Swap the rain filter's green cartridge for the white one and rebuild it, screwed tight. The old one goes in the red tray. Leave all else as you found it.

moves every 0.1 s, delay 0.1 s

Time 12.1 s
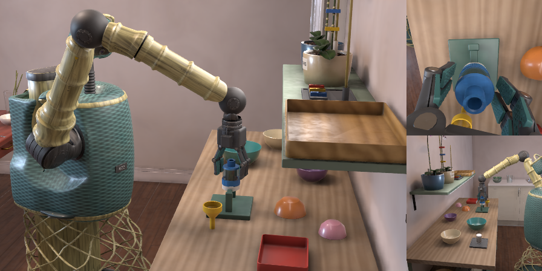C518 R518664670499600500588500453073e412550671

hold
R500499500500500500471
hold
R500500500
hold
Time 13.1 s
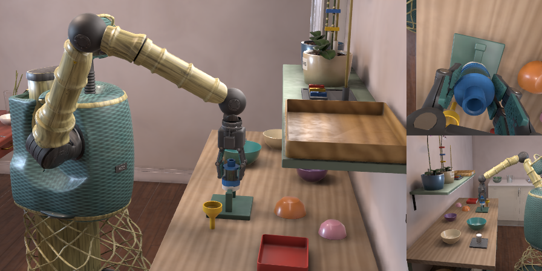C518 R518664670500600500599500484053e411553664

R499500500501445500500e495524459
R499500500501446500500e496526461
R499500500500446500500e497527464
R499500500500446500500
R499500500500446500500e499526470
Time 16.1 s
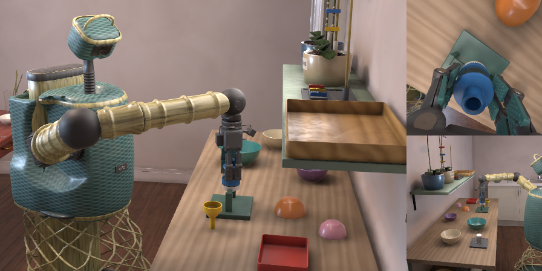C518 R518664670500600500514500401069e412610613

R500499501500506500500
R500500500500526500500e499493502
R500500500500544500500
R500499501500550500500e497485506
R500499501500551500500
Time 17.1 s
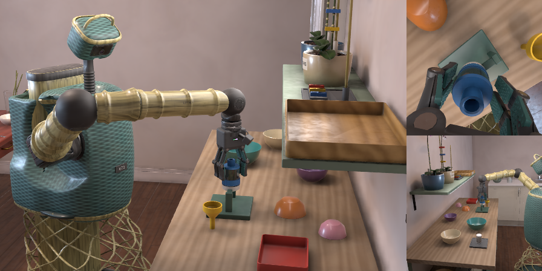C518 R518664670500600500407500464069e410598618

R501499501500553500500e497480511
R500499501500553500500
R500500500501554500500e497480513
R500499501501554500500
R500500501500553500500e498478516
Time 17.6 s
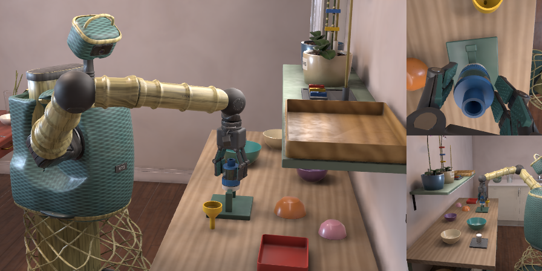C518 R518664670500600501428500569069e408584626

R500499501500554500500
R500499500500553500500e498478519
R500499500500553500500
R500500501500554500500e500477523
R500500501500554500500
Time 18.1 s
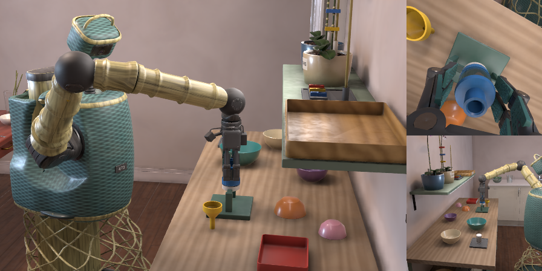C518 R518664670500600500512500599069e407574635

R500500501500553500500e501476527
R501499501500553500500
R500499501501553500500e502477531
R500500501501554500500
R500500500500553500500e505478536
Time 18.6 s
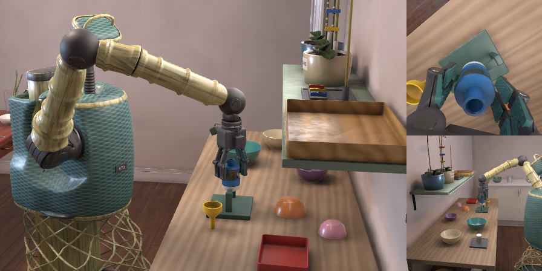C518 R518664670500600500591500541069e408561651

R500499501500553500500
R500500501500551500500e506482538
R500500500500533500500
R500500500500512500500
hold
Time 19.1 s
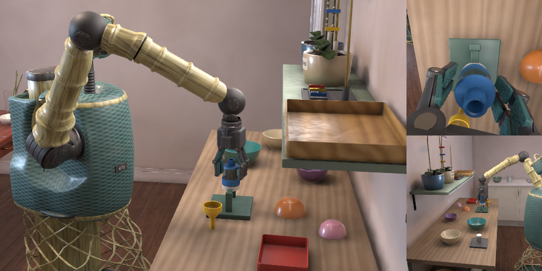C518 R518664670500600500589500455069e411551669

R500500500500500500476
hold
hold
hold
R500500500500497500500
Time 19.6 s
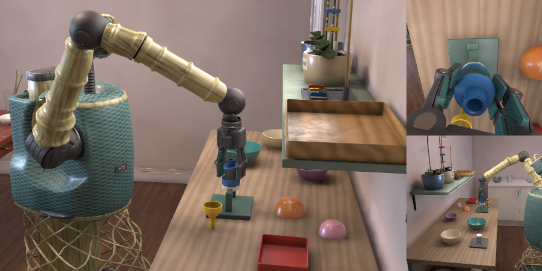C518 R518664670500600500588500453054e411550670

R500500501500479500500
R500500501500458500500e495515467
R500500500500448500500e494521458
R500500500500446500500
R500499500500446500500e496524461
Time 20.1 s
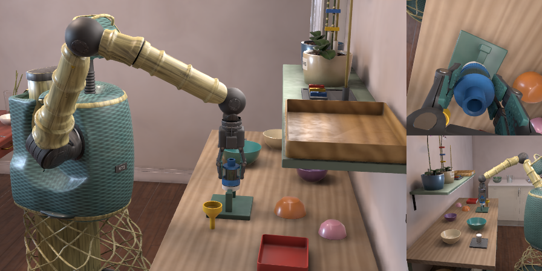C518 R518664670500600499599500514054e409558655

R500499500500445500500
R500499500500446500500e498527466
R500499500500447500500
R500499500500447500500e499526471
R500499500500446500500
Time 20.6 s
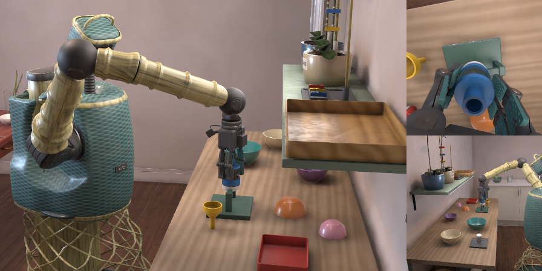C518 R519664670500600499539501592054e408572637

R500499500500446500500e501525476
R500499500500447500500
R500499500500447500500e502525480
R500499500500447500500
R500499500500446500500e502523484
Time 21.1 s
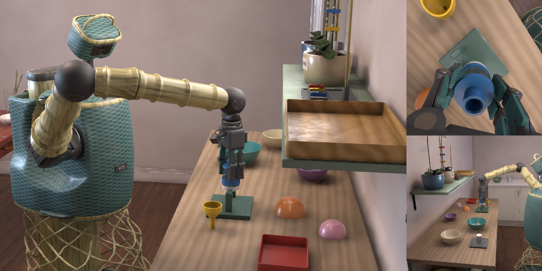C518 R519664670500600500442500581054e408585626

R500499500500446500500
R500499500500447500500e503522486
R500499500500446500500
R500500500500446499500e502521488
R500500500500446499500
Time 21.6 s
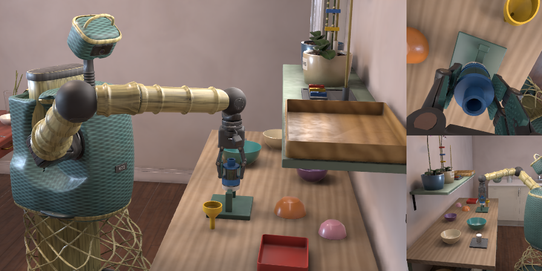C518 R519663670500600500400500492054e410597619

R500500500500447499500e503519491
R500500500500448499500e503519491
R500500500500449499500e504519492
R500500500500449499500
R500500500500448499500e503516494
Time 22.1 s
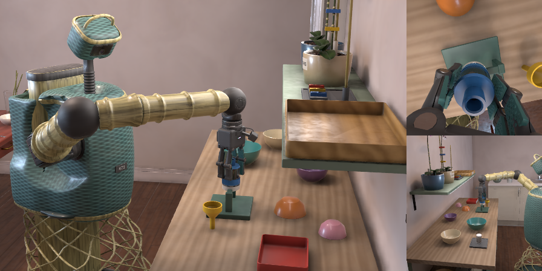C518 R519663670500600500452500412054e412606614

R500500500500449500500e504517494
R500500500500463500500
R500500500500483500500
hold
hold
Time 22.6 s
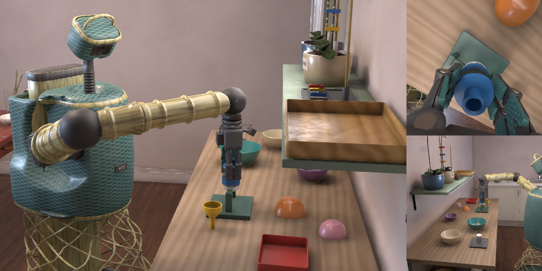C518 R519663671500600500514500401054e413611613

R500500500500501500514
hold
hold
hold
R500500502500505500500
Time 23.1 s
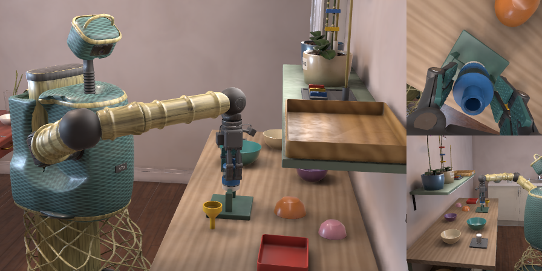C518 R519663670500600500514500401068e413611613

R500500501500524500500e499495502
R500499501500542500500
R500499501500550500500e496485505
R500499501500551500500
R500500500500551500500e496484506
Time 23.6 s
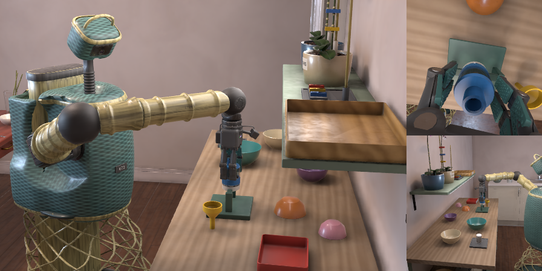C518 R519663671500600500453500412068e412604615

R500500499500551500500
R500500500501553500500e496483507
R500499500501554500500
R500499500500553500500e496482509
R500499501500553500500
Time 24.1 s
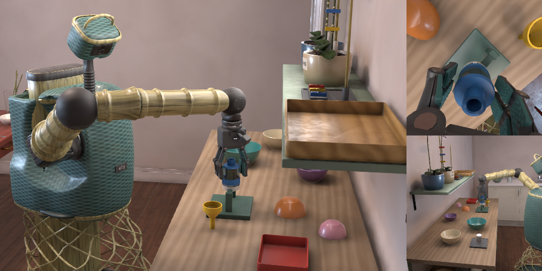C518 R519663670500600500400500492068e410595620

R500500501500554500500e497480512
R500499500500554500500
R500499500500554500500e497479514
R500499501500554500500
R500500501501553500500e498478517
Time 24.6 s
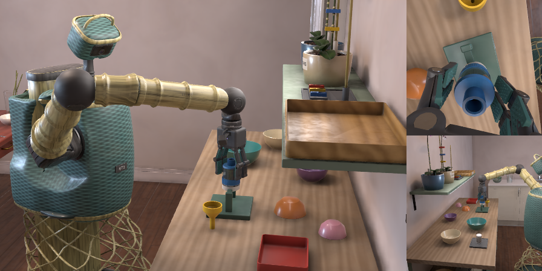C518 R519663670500600500434500575068e408585626

R500500500501554500500
R499500500500554500500e499477520
R500499501500553500500
R500499501500554500500e500476524
R500499500500554500500
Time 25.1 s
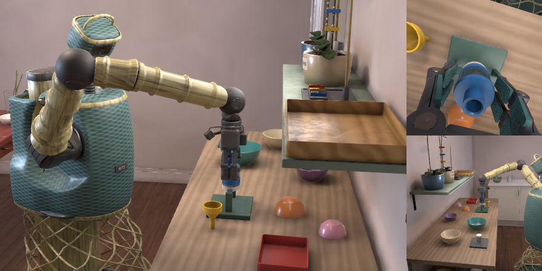C518 R518663670500600500529500596068e407572636

R500500500501553500500e501476528
R500500500501554500500e502478530
R500500500500554500500
R500499501500554500500e504477536
R500499502500553500500
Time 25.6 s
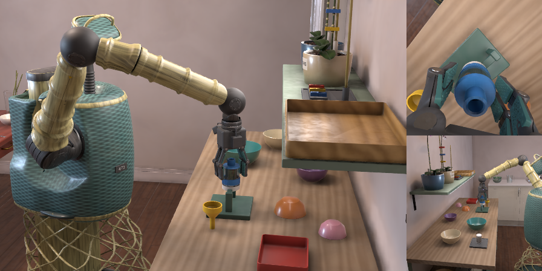C518 R518664670500600500597500524068e408559653

R500500500500552500500e506481538
R500500500500535500500
R500499500500513500500
R500499499500502500500
R500500500500500500476
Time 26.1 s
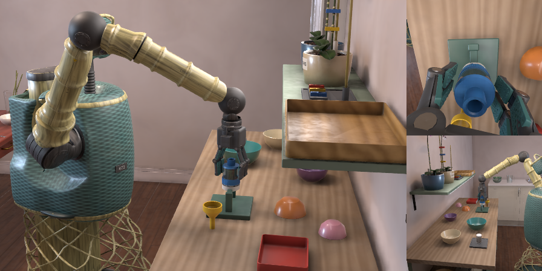C518 R518663670500600500588500453068e411551668

hold
hold
hold
R499500500500498500500
R499500500500481500500
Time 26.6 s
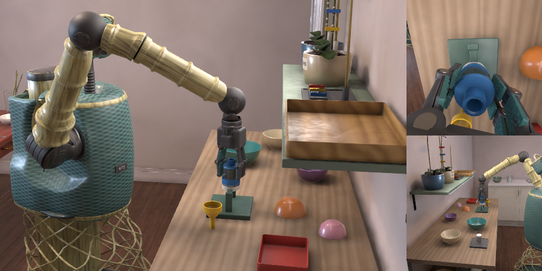C518 R518663670500600500588500453053e411551668

R499500500500460500500e495515468
R500499500500449500500
R500499500500446500500e495524459
R500499500500445500500
R500499500500446500500e497526464
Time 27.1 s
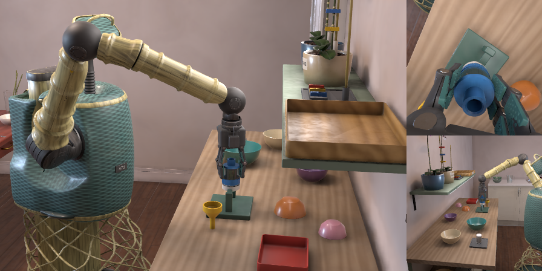C518 R518663670500600499598500522053e409559653

R500499500500446500500
R500498500500446500500e499526469
R500498500500446500500
R500498500500447500500e501525475
R500498500500447500500
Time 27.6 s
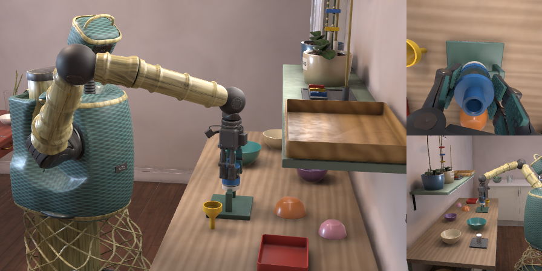C518 R518663670500600500521500598053e408575634

R500498500500446500500e501524479
R500498500500446500500
R500498500500447500500e502524482
R500498501500446500500
R500498501500446500500e502522485
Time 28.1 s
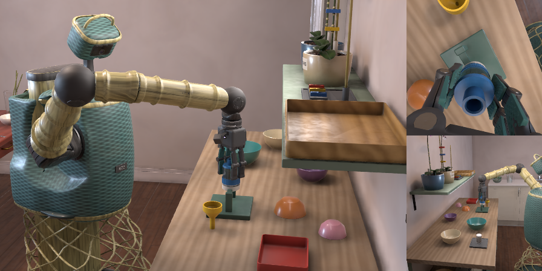C518 R519663670500600500428500569053e409588624

R500497501500446500500
R500497501500447500500e502520488
R500497501500446500500
R500497501500446500500e503521489
R500497501500447500500
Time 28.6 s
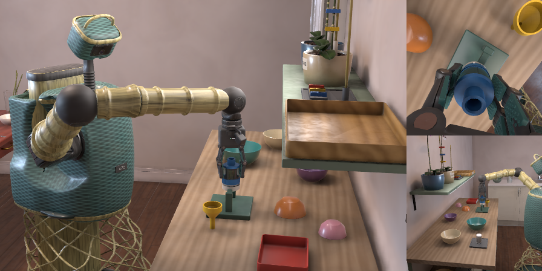C518 R519663670500600500401500484053e410596619

R500497501500449500500e503517492
R500497501500450500500
R500497501500448500500e502516493
R500497501500449500500
R500496501500449500500e504516495
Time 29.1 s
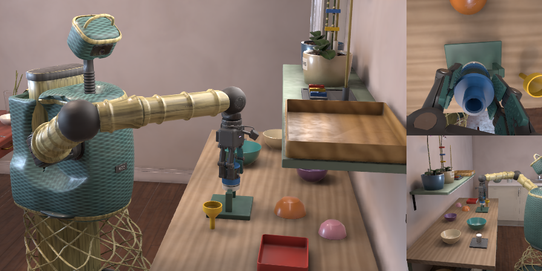C518 R519663670500600500460500409053e412606614

R500496501500461500500e503513496
R499499501500481500500
R500501501
hold
hold
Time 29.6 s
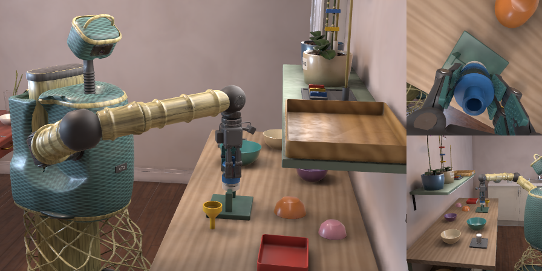C518 R519662671500600500514500401053e413611613

R500491500
R499480500
R499467501e499487505
R497461502e498485506
R483467509e489485502
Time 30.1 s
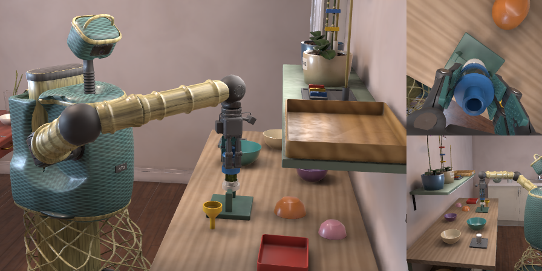C518 R518649671500600500514500401053e412606615

R468478518e482487498
R472494531e492491501
R487509543e509494507
R503522548e523498512
R510528546e530502515
